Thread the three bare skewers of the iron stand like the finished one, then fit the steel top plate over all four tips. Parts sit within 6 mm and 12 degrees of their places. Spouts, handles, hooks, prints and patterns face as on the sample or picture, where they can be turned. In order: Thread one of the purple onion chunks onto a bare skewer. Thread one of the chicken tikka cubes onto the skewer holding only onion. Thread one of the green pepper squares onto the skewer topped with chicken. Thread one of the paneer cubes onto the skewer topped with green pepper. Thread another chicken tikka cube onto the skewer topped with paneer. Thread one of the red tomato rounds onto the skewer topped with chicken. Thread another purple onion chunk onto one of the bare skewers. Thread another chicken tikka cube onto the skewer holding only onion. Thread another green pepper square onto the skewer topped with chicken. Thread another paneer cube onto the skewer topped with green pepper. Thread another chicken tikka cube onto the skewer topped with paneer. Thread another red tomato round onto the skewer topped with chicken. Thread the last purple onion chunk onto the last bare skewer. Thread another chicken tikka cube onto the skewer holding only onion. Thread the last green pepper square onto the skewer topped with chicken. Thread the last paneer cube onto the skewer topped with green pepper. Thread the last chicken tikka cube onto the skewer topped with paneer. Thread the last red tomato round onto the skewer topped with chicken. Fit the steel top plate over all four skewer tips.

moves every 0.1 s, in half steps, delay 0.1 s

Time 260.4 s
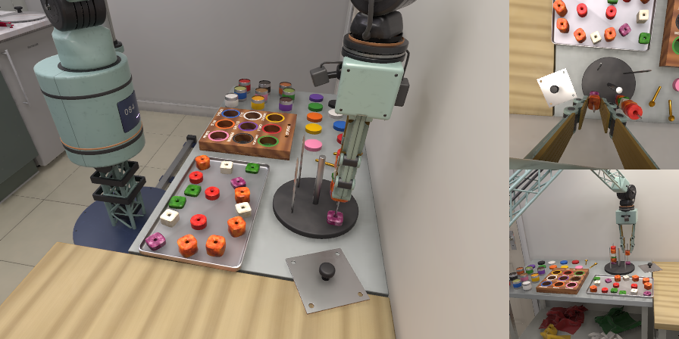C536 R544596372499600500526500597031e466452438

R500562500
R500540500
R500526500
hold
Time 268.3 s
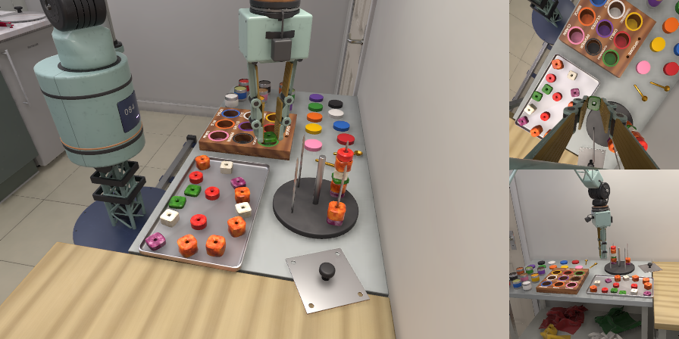C536 R511586409500600500596500527031e445419461

R541454454500464500500
R542458451499464498500
R545462449499464498500
R548468447499464498500
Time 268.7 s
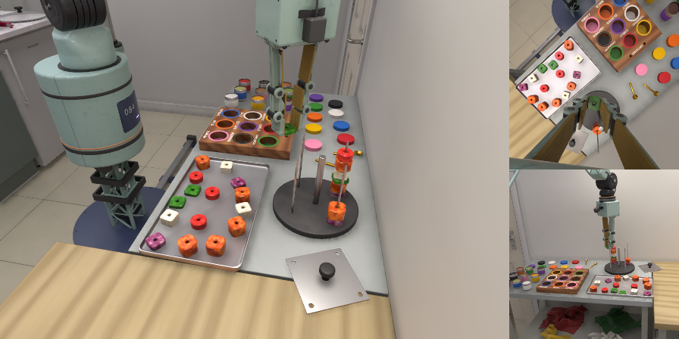C536 R520576399500600501585500552031e446421458

R552476445499464498500
R550482443499464498500
R550490443497464500500
R552500442496462498500
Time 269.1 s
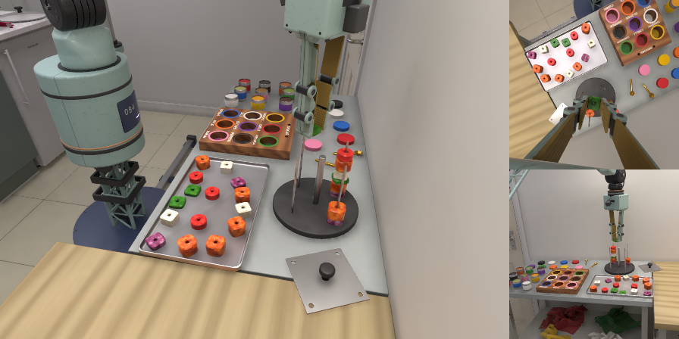C536 R532570386499600501565500576031e452429451

R552510445498464497500
R547518448498464497500
R537522459499464498500
R527522472499464498500
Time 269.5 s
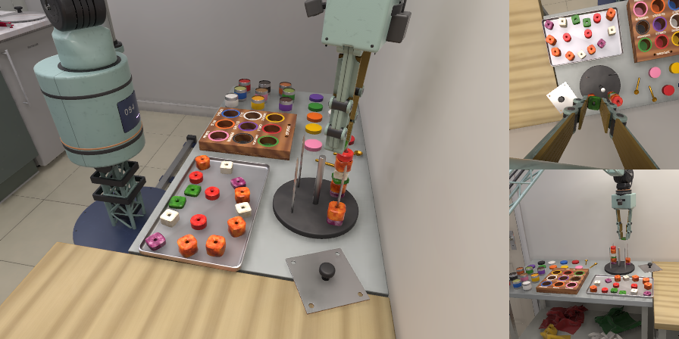C536 R541572376499600501545499589031e458438445

R515518483498470497500
R508514490498478497500
R504510495498488497500
R502508496
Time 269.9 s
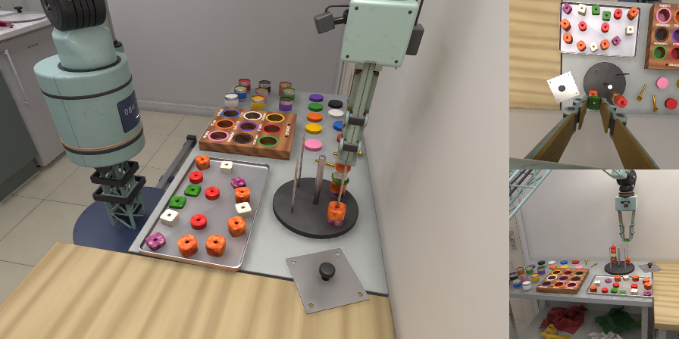C536 R544575373500600501526499597031e461444442

R500504500497500500500
R500500500
hold
hold
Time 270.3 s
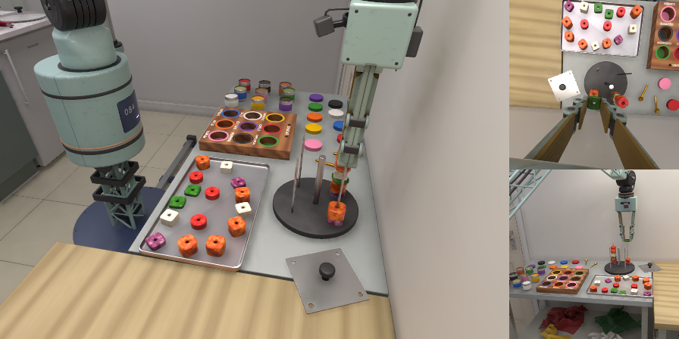C536 R544576373500600500526500597031e461444442

R502510499
R502518499
R502524499
R502526499
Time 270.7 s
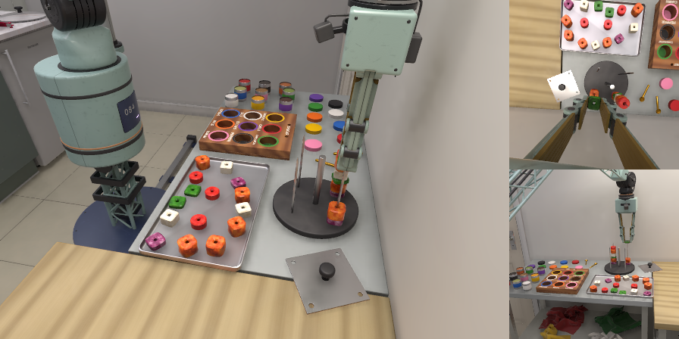C536 R544579372500600500526500597031e462444442

R500542500
R500566500
R500584500
R500590500
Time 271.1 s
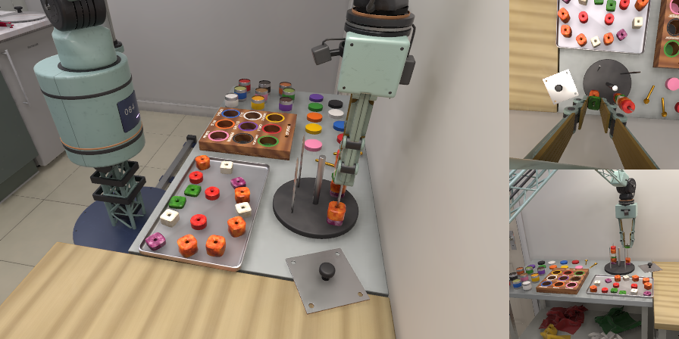C536 R544590372500600500526500597031e465450439

R500580500
R500566500
R500544500
R500526500
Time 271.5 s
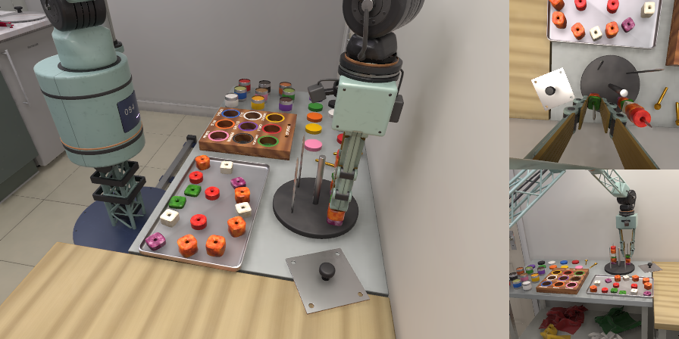C536 R544602372500600500526500597031e467455437

R500512500
hold
hold
R500506500500500500510
hold
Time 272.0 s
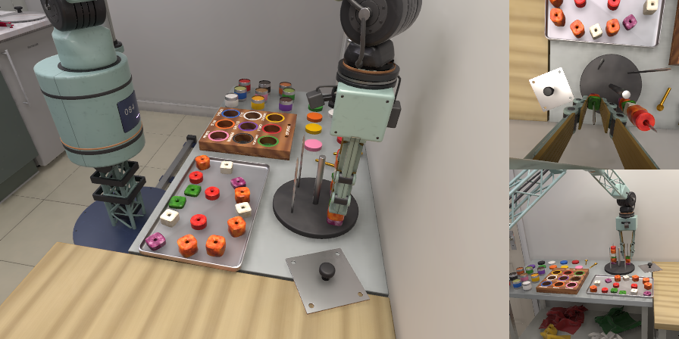C536 R544604372500600500526500597031e468456436

hold
hold
hold
hold
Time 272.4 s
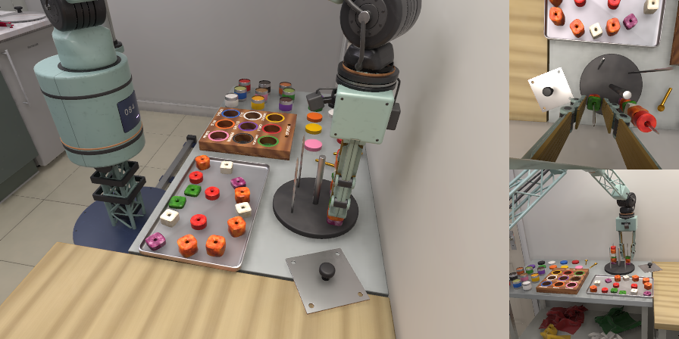C536 R544605372500600500526500597042e468456436

R500490500
R500470500
R500440500
R500414500
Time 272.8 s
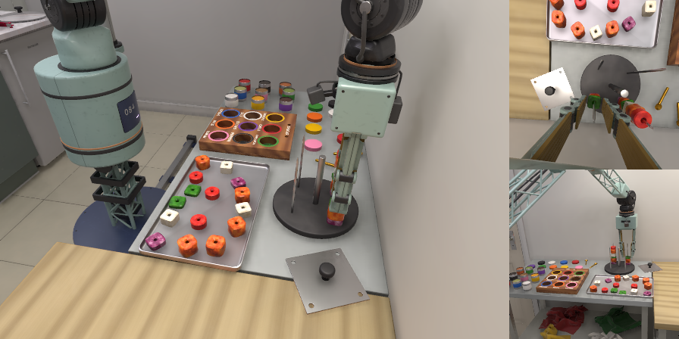C536 R544598372500600500526500597042e466453438

R497398500500504500500
R491400501501512502500
R472414505503524500500
R444434507503532500500
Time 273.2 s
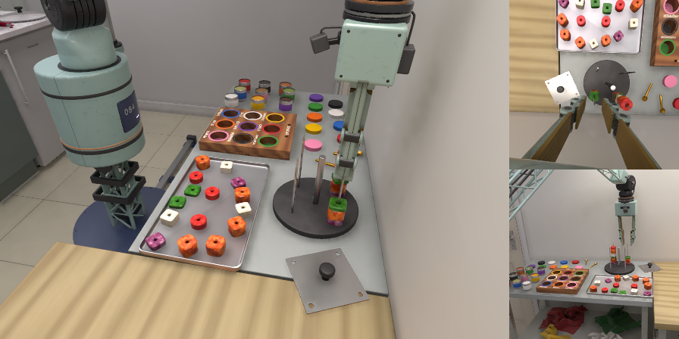C536 R543580373500600499532501595042e462445441

R418458511501536502500
R404482513501538502500
R398506518501538502500
R397524516501538502500
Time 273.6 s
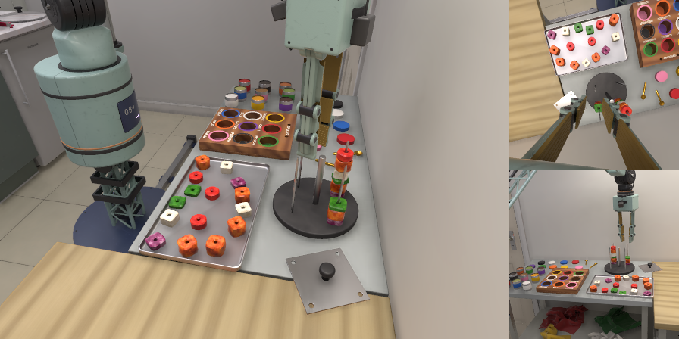C536 R525572375501600499556500583042e450432445

R404542516502538503500
R413558512502538503500
R426572510502538503500
R439586511502538503500
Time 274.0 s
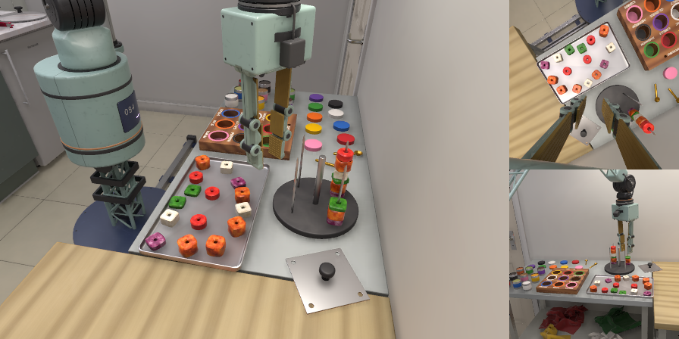C536 R505582378502600499577499563042e440424446

R454592508502538503500
R472592505501538502500
R484578501500534503500
R493556500500526503500
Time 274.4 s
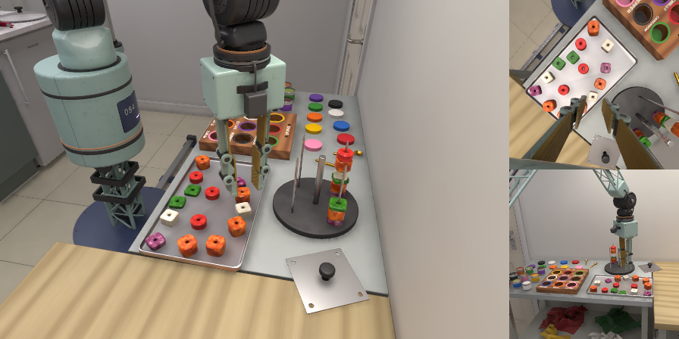C536 R497602379501600500592499539042e441430439

R498532501498516501500
R500516500500508500500
R500508500
hold
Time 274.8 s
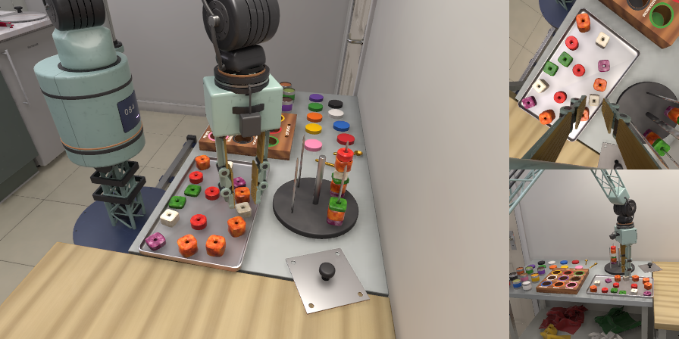C536 R496608379500600500596500528042e444434436

hold
hold
R498514501500494500500
R498530501500490500500
R500532500
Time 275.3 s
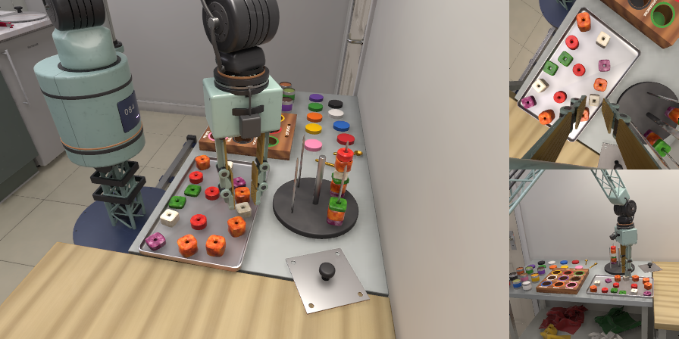C536 R496610379500600501595500531042e445436434

R500520500
R500508500
R500504500
hold
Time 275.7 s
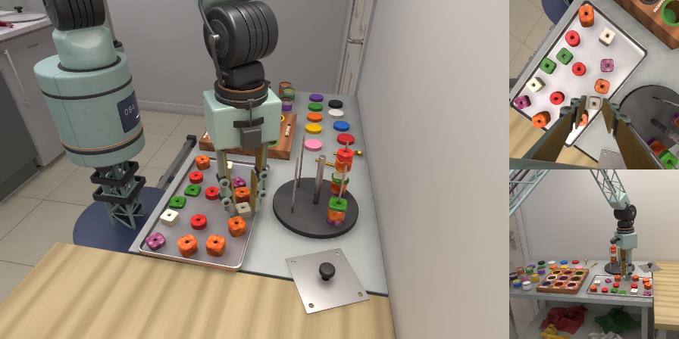C536 R496614379500600501594500533042e446438433

R500500500499498498484
hold
R500500500500500500500
hold
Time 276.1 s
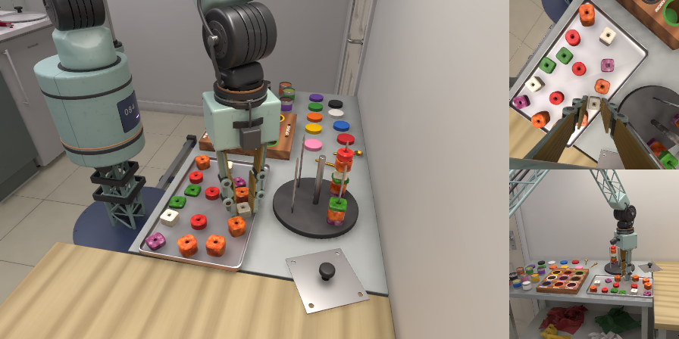C536 R496615379500600500594500534029e446438433

hold
hold
R502482499
R502462499
